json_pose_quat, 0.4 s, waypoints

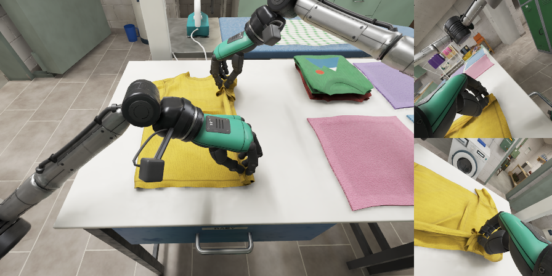R 601 -51 966, 0 -1 -100, 24 97 -1, 0, tips 17 44 122, 21 59 126, 4 56 126, -12 50 122, -27 52 110. L 349 -68 947, 1 -31 -95, 0 95 -31, 0, tips 19 -46 121, 24 -59 126, 5 -55 125, -13 -51 122, -28 -52 109. Base. Head 0 42. Camera 141 0 1283, 65 0 -76, 0 -100 0
{"right": {"position": [0.601, -0.051, 0.966], "rotation": [0.002, -0.121, -0.993, 0.003], "gripper": 0.000, "thumb": [0.017, 0.044, 0.122], "index": [0.021, 0.059, 0.126], "middle": [0.004, 0.056, 0.126], "ring": [-0.012, 0.050, 0.122], "little": [-0.027, 0.052, 0.110]}, "left": {"position": [0.349, -0.068, 0.947], "rotation": [0.002, -0.001, 0.988, -0.155], "gripper": 0.000, "thumb": [0.019, -0.046, 0.121], "index": [0.024, -0.059, 0.126], "middle": [0.005, -0.055, 0.125], "ring": [-0.013, -0.051, 0.122], "little": [-0.028, -0.052, 0.109]}, "base": [0.000, 0.000, 0.000], "head": [-0.002, 0.734]}

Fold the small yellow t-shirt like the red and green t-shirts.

{"right": {"position": [0.594, -0.044, 0.942], "rotation": [0.001, -0.073, -0.997, 0.003], "thumb": [0.020, 0.074, 0.105], "index": [0.020, 0.034, 0.115], "middle": [0.005, 0.046, 0.120]}, "left": {"position": [0.349, -0.050, 0.936], "rotation": [0.003, -0.001, 0.981, -0.194], "thumb": [0.020, -0.073, 0.105], "index": [0.019, -0.036, 0.116], "middle": [0.005, -0.046, 0.120], "ring": [-0.013, -0.050, 0.122], "little": [-0.027, -0.053, 0.109]}}
